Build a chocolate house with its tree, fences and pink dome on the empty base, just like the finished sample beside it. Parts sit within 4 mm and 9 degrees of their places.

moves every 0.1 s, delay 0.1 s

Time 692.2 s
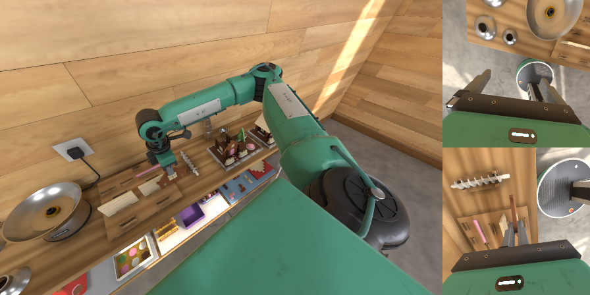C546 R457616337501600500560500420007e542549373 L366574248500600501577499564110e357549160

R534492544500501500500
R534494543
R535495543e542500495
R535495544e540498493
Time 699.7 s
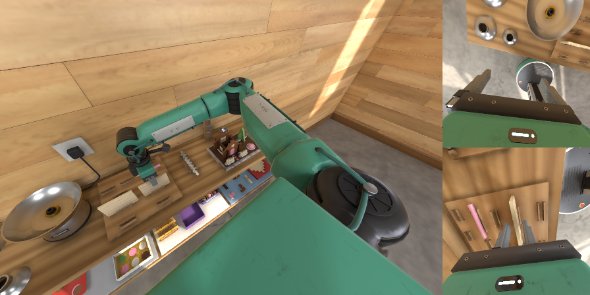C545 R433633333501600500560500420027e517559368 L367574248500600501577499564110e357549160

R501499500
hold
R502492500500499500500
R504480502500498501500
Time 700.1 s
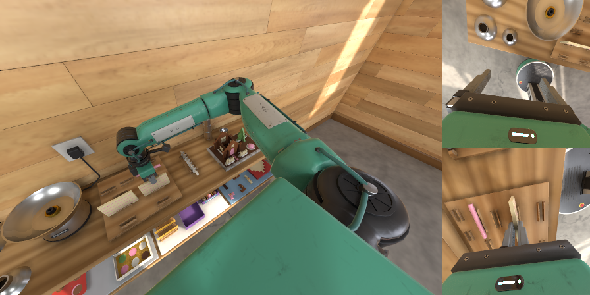C546 R433633333501600500560500420007e517559368 L367574248500600501577499564110e357549160

R511472508501494504500e518484505
R522473517502489507500e536485509
R529479522502485509500e548491510
R531485523501483510500
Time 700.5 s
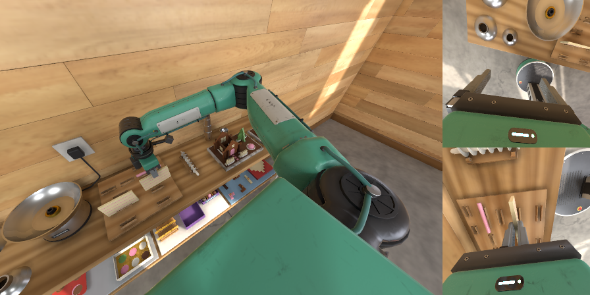C545 R439623338494600502569505427007e531553372 L367575248500600501577499564110e357549160

R530490522501483510500
R530493522502483510500
R530495522502483509500
R530495522501483509500
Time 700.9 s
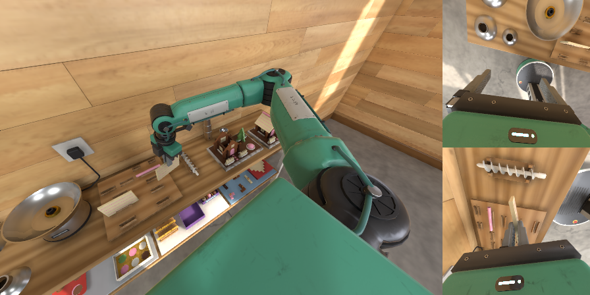C546 R450619346481598500582516445007e549554373 L366574248500600501577499564110e357549160

R530496522501483509500
R530497522502484509500e550505490
R530497522502484510500e549504486 Le499500503
R530497521502483510500
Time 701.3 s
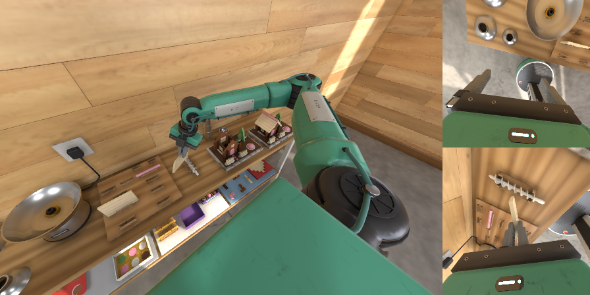C546 R464617357466594495590531469007e577556369 L366574248500600501577499564110e357549160

R531497521502483510500
R531498521501483509500
R530497522501483509500
R530498521502483509500
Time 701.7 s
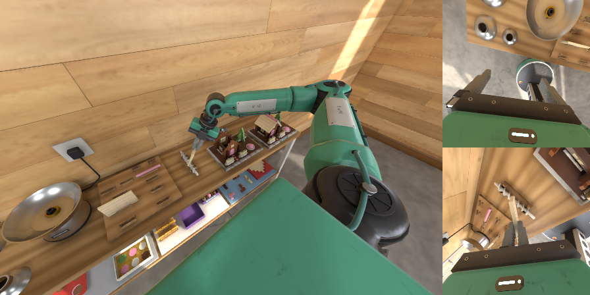C546 R475617365456589488590543490007e591560363 L366575248500600501577499564110e357549160

R530499520502483510500
R530498520502483510500
R531498520502483509500
R531498520502483509500
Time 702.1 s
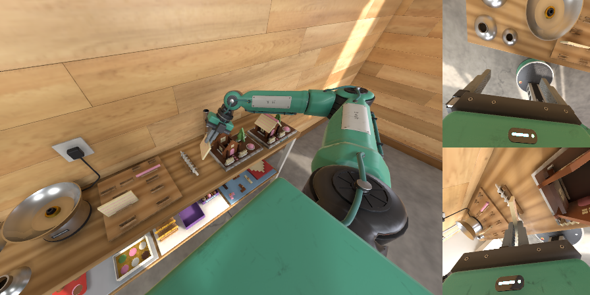C546 R489617375447582477581557515007e605562354 L366575248500600501577499564110e357549160

R531499520502483510500
R531501520502483510500
R527502518502485508500
R522503514501488506500
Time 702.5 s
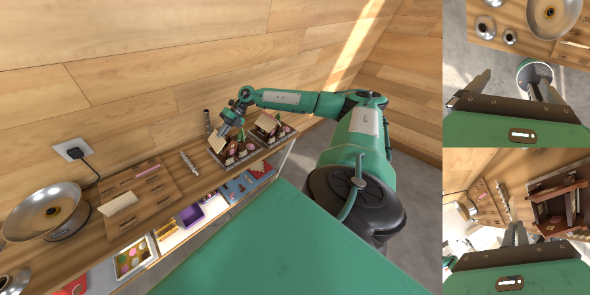C546 R501617383443575466568566533007e609562352 L366575248500600501577499564110e357549160

R514503508501492504500
hold
hold
hold
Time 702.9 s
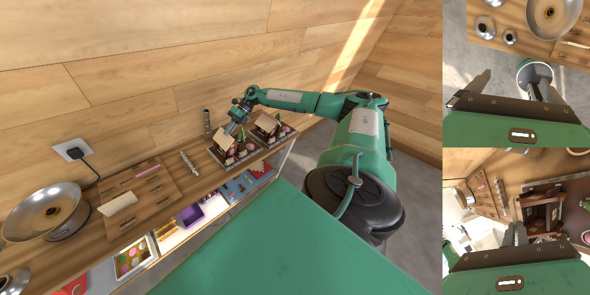C546 R507618388443572460559569541007e610563351 L366575248500600501577500564110e357549160

hold
hold
R499499498
hold
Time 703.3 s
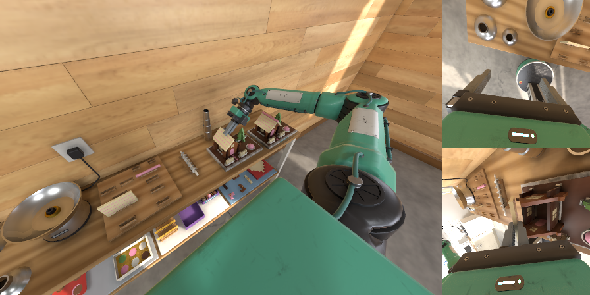C546 R507618387443572460559569541007e610563351 L366575248500600501577500564110e357549160

hold
hold
R500503500499499500500e496512501
R500508501499498501500e495521502
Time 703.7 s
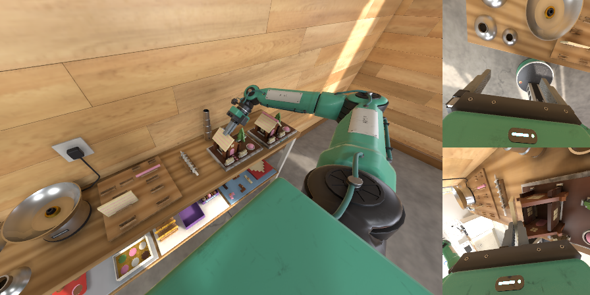C546 R507618387444572460559569542007e609565352 L366575248500600501577499564110e357549160

R501511500499499501500e496521501
R501509500e498513500
Re498505501
R500501499500500500508
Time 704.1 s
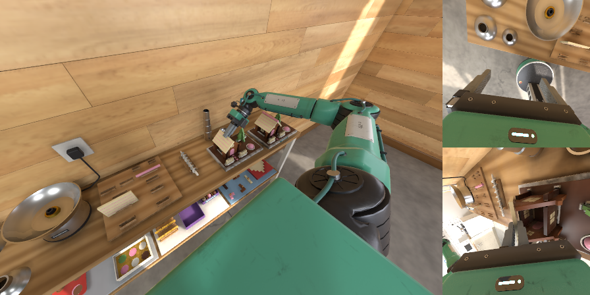C546 R507622388443571459558570541007e609570351 L366574248500600501577500564110e357549160

hold
hold
R500499499
R501497500
R507489504
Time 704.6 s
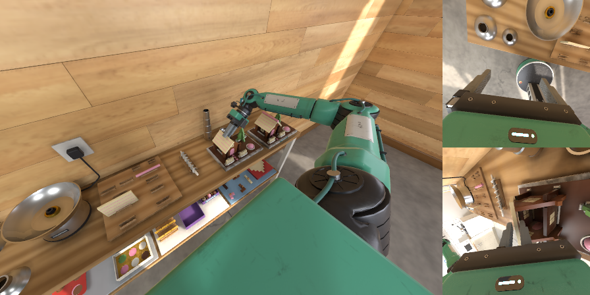C546 R507622388444571458558570541015e609570351 L366574248500600501577500564110e357549160

R512480507500502499500
R504475502500507496500
R490475493499512493513
R475484482499515491500
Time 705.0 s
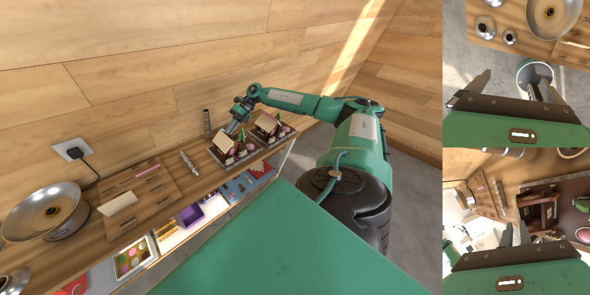C546 R509616390444573461562569539015e610568350 L366574248500600500577500564110e356549160

R465493474499516491500
R459501470499516491500
R458503469499516491500
R458505469498516492500
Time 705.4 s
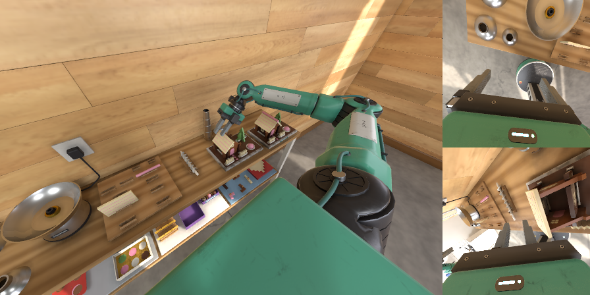C546 R496612381446580472577560522028e608568352 L366574248500600501577500564110e357549160

R458505469498516492500
R458505468498516491500
R459504468499516491500
R459505468499516491500
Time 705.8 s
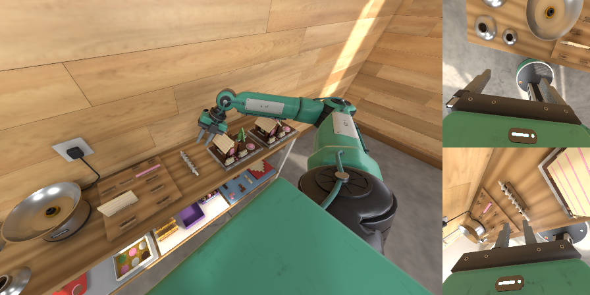C546 R475615366453587484588547499028e590574362 L366574248500600500577500564110e357549160

R459505468498517491500
R459505468498517491500e441507518
R459504469499516492500e439504515
R459505468499516491500
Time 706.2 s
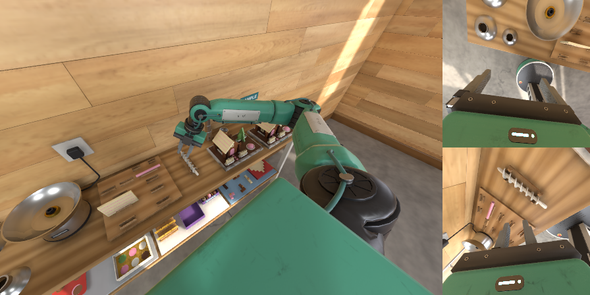C546 R457618353463593492591534476028e566577370 L366574248500600500577500564110e357549160

R459505468498516491500
R459505468498516491500
R460505468498516491500
R461505468499516491500
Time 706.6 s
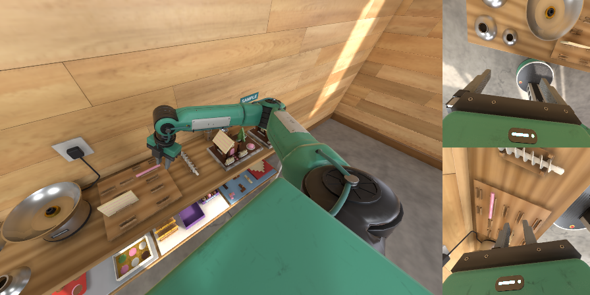C546 R439620339475597498587521455028e536579370 L366574248500600501577500564110e357549160

R460504468499516492500
R460505468499516492500
R460505468498516491500
R460505467498516491500
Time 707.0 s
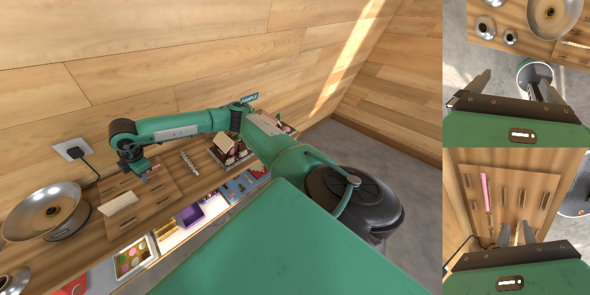C546 R424622327486599501577511437028e515579366 L366574248500600501577499564110e357549160

R462507468499515492500
R471508475499512494500
R481508483499508496500
R491505492500504498500
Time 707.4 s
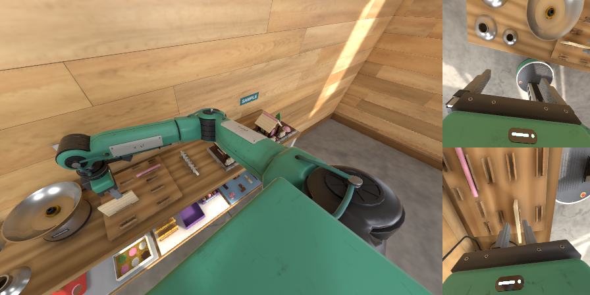C545 R408625315499600500563501422028e493580354 L367574248500600501577499564110e358549161

hold
hold
hold
hold
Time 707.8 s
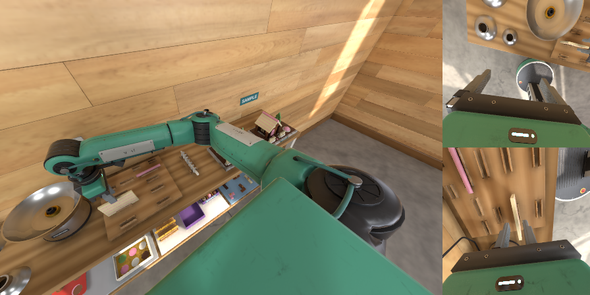C545 R405627313501600500560500420028e489580351 L367574248500600501577499564110e357549161

hold
R502499500
R503499501
hold
hold
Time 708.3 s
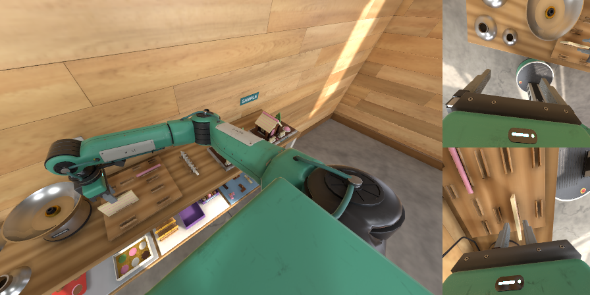C545 R406627313501600500560500420028e489580352 L367574248500600501577499564110e357549161

hold
R501506499
R501512499
R502514499
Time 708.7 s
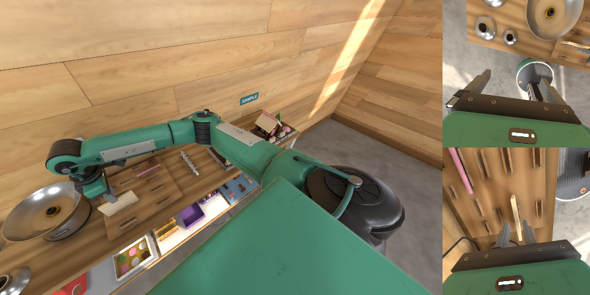C545 R406628313501600500560500420028e489580352 L367574248500600501577499564110e357549161

R502511499
R502507499
hold
R501499500
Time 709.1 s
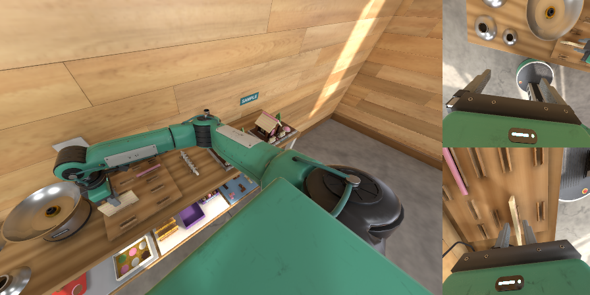C545 R406633313501600500560500420028e490583351 L367574248500600501577499564110e357549161

R501499500500500500479
hold
hold
hold
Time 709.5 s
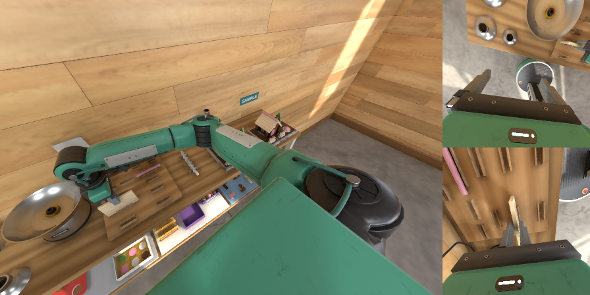C545 R406633313501600500560500420007e490583351 L367574248500600501577499564110e357549161

R502497500500500500497
R504487502500499500500
R509476506500497499500
R523472515499491497500
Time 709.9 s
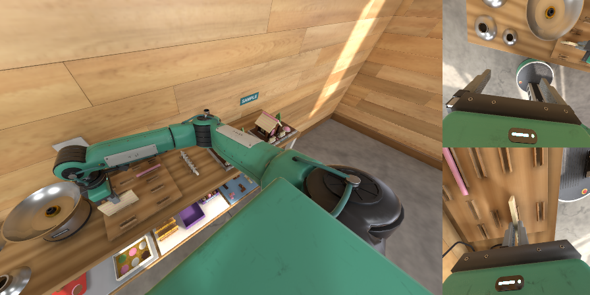C545 R406631313501600500560500420007e490582352 L367574248500600501577499564110e357549161

R535473524499487495500
R543477530499484493500e529478522
R545479531499483492500e531471522
R545482531499483492500e533464521
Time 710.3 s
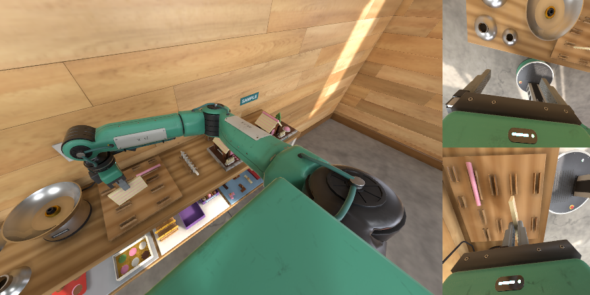C546 R419621322508600500573494432007e499575359 L367574248500600501577499564110e357549160

R545483531499483492500e533467518
R545483531499483492500e534465516
R546484532499482492500e535469513 Le499502502
R546484532499482493500e535469510
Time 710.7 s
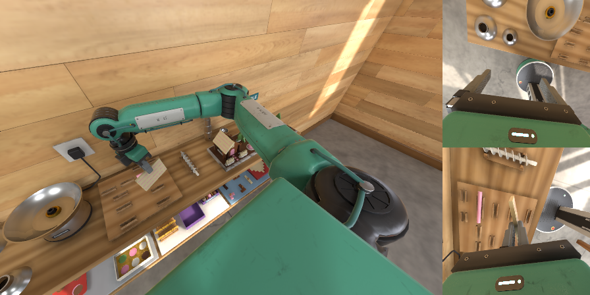C545 R437614335519598501586484452007e514561367 L367575248500600501577499564110e357549160

R546485532499483492500e535465507
R545485532499483492500e535469505
R545485533499483492500e535472503
R545486533499483492500e535474501
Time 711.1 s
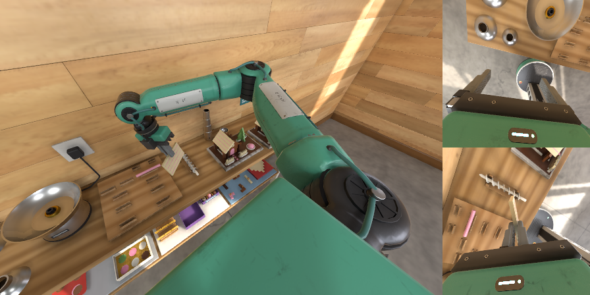C546 R458607350529595506594473479007e533544371 L366575248500600501577499564110e357550160

R545486533500483492500e533473498
R545486532500482492500e534477497
R544487532499483492500e534479496
R544490532499483492500e534482495
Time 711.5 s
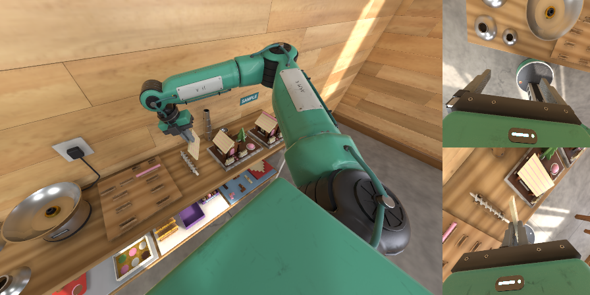C546 R477601364537592514592462503007e549534370 L366574248500600501577499564110e357550160

R544492533499483493500e535490495
R544495533499483492500e536499496
R543498533499483492500e535504496
R542505532500483493500e534506495
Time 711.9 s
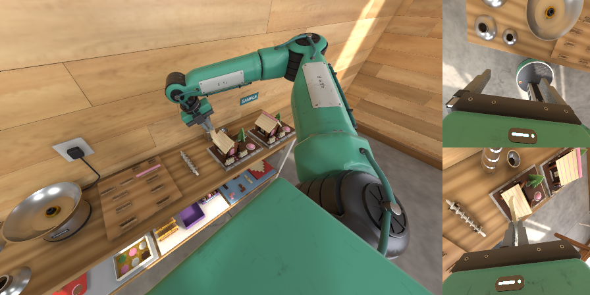C546 R495599378543588521584453526007e565532368 L366574248500600501577499564110e357550160

R541512531500483493500
R536523526500485493500
R528532521499488495500
R517534512500493497500e509520502
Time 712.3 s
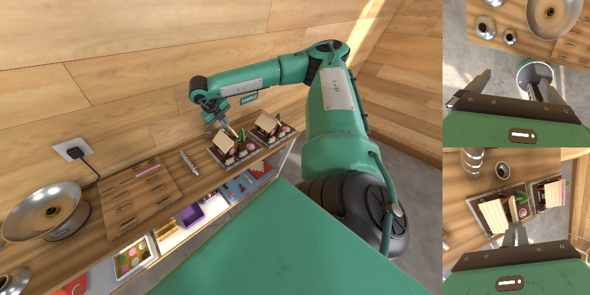C546 R511606390545584531571446545007e577537366 L366574248500600501577499564110e357550160

R507527505
R502514500
R500504499500500500500
hold
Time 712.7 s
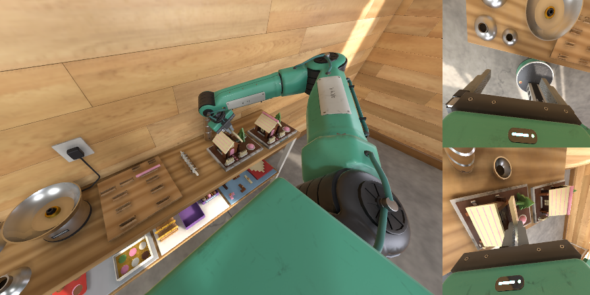C546 R514616393545583532568444548007e578542367 L366575248500600501577499564110e357550160

R501499499
hold
R501503499
R500508498500500499500
R500510498
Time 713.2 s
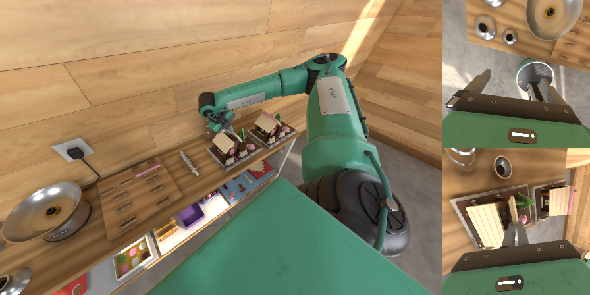C546 R514617393545583532568445548007e578542367 L366575248500600501577499564110e357550160

R501509499
R501505500
R501502499500500500508
hold
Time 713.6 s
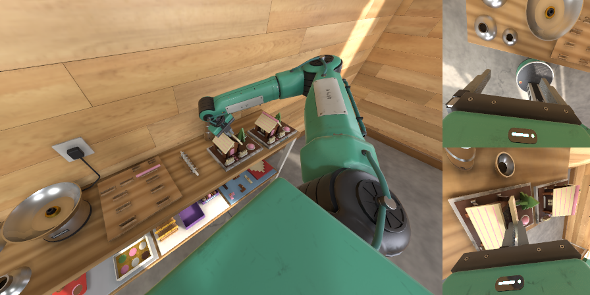C546 R514621392546583532567444548007e576544368 L366575248500600501577499564110e357550160

hold
hold
R500498500
R499495498
R497492497
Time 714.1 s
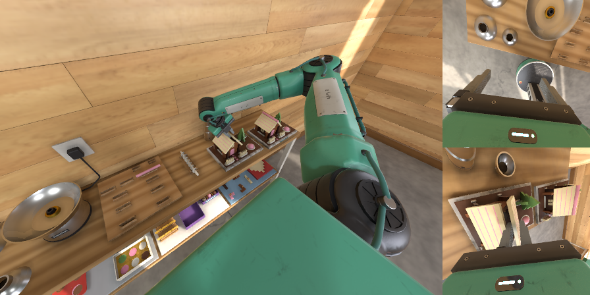C546 R514620392546583532567444548015e576543368 L366575248500600501577499564110e357550160

R495490495
R492489494500501501500
R481488489501506503500
R469488484501511505500
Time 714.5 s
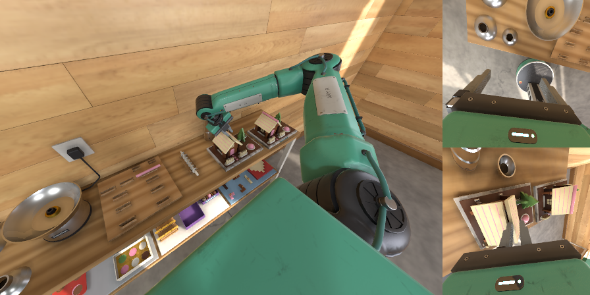C546 R511617390546583531569445547015e573542368 L366575248500600501577499564110e357550160

R461493481501514506500
R459500482501517507507e461497506
R460505482501518508500 Le500498501
R461507483501518508500
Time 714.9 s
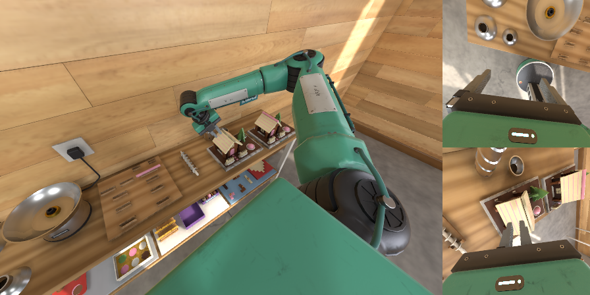C546 R494614383544587523582451529022e557540371 L366574248500600500577499564110e357549160

R462509484501518508500
R462511485501518508500
R462511485501517508500
R462511485501517509500
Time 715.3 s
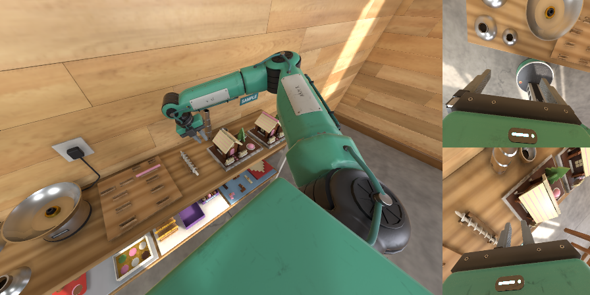C546 R479618377540591515591459508022e547543372 L366574248500600501577499564110e357549160

R463511485501518509500
R464512486501518508500
R463512486501518508500
R463512487501518508500
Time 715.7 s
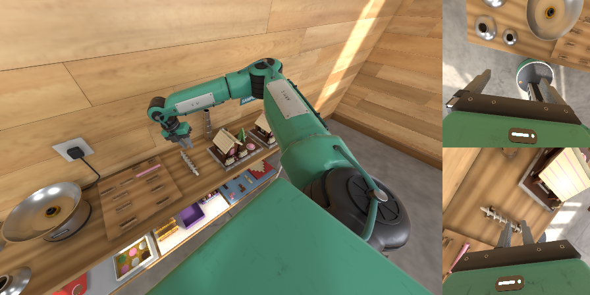C546 R463623371532595507594470483022e535547372 L366574248500600501577499564110e357549160

R462512487501517508500e474510496
R463513486501517508500e473510495
R463512486502518509500e473509494
R463512487502518509500
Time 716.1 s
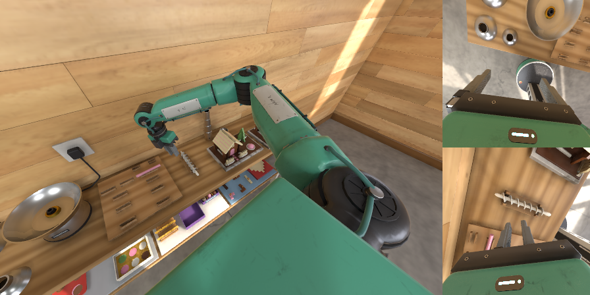C546 R446629366522597502589481458022e524552370 L366575248500600501577499564110e357549160

R463512487501518508500
R463513487501518508500
R463514487501517508500
R464514488501517508500
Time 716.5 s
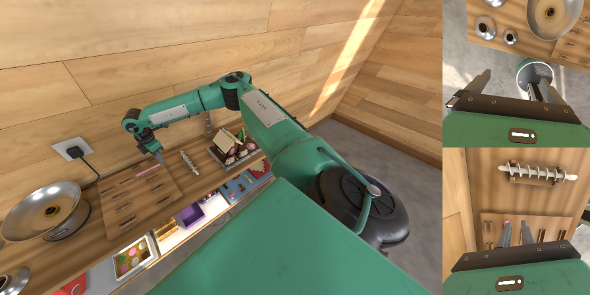C546 R430634360511599500575491435022e514555367 L367574248500600501577499564110e357549160

R471513490501514507500
R479511493501510505500
R490506496501505503500
hold
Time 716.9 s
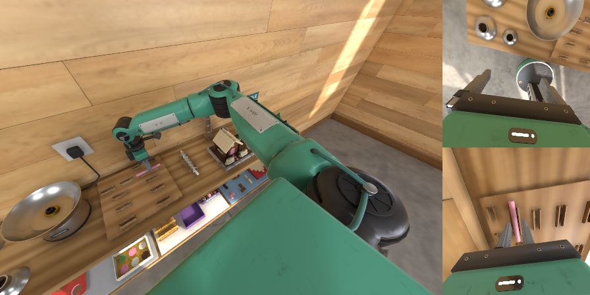C546 R417640356502600500561499421022e505560364 L367574248500600501577499564110e357549160

R501499500500500501500
hold
hold
R501503501
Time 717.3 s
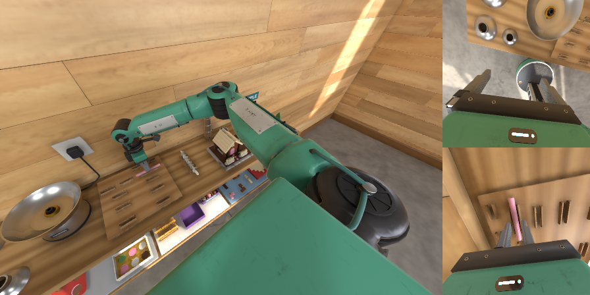C546 R416641356501600500560500420022e505561364 L367574248500600501577499564110e357549160

R501508501
R502510501
R502508500
R502505500
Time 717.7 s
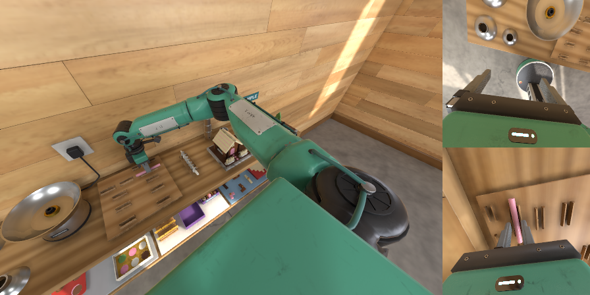C546 R416644356501600500560500420022e505562363 L367574248500600501577499564110e357549160

R501502500
hold
hold
R501499499500500500487
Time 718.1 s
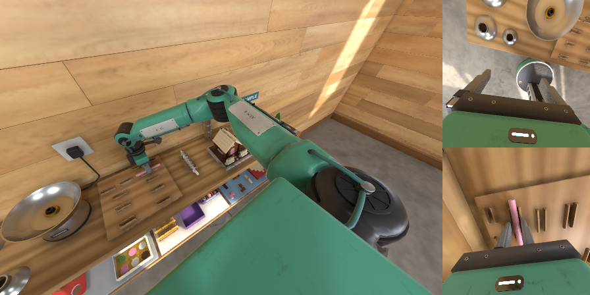C546 R416645356501600500560500420022e504563363 L367574248500600501577499564110e357549160

hold
hold
hold
R503497500
R508488502500497501500
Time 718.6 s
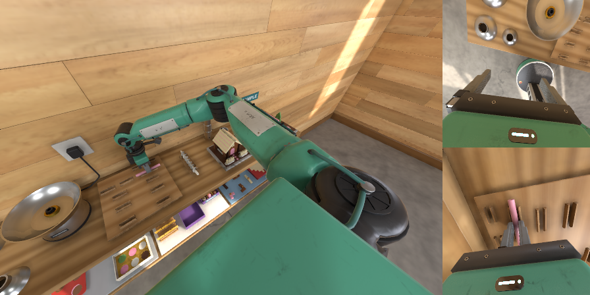C546 R416645356501600500560500420012e504563363 L367574248500600501577499564110e357549160

R515478505500494501500
R526474509500489500500
R536476513500484500500
R542480515500481500500
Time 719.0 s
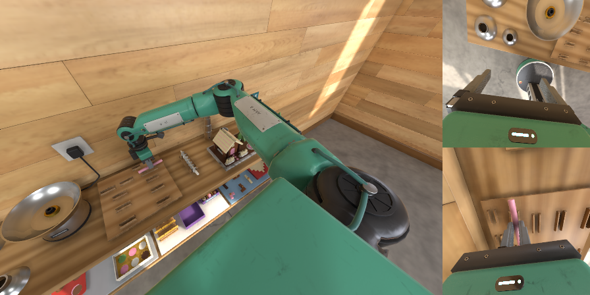C545 R424637359500600500569500428012e516558368 L367574248500600501577499564110e357549160

R543483515500480500500e540487511
R542485514500480499500
R541486514500481499500
R542488514500481499500
